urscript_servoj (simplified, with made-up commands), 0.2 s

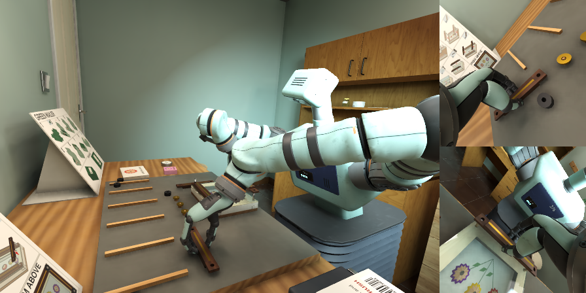R joints 117 46 -73 94 -87 129 32, 436 -54 907, -2 1 -100, -100 -2 2, 15, tips 13 25 104, 17 52 105, 3 53 105. L joints 131 64 -108 105 -126 66 -121, 638 149 851, 0 0 -100, -100 0 0, 15, tips 12 -25 104, 17 -52 105, 4 -53 105. Torso joints 87. Base. Camera 783 514 1131, -43 -88 -19, -90 43 5
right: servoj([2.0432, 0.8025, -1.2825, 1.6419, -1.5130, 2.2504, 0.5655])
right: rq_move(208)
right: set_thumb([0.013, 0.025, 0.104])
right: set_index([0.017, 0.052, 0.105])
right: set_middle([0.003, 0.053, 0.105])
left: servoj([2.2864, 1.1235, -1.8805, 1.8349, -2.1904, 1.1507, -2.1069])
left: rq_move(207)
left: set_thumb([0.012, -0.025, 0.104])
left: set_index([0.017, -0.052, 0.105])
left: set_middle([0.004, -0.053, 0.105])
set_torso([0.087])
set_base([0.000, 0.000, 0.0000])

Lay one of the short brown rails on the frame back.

right: servoj([2.0378, 0.8008, -1.2821, 1.6453, -1.5138, 2.2441, 0.5705])
right: rq_move(255)
right: set_thumb([0.014, 0.042, 0.099])
right: set_index([0.017, 0.041, 0.102])
right: set_middle([0.003, 0.047, 0.103])
left: rq_move(253)
left: set_thumb([0.014, -0.040, 0.099])
left: set_index([0.017, -0.042, 0.102])
left: set_middle([0.004, -0.050, 0.104])
set_base([0.000, 0.000, -0.0003])
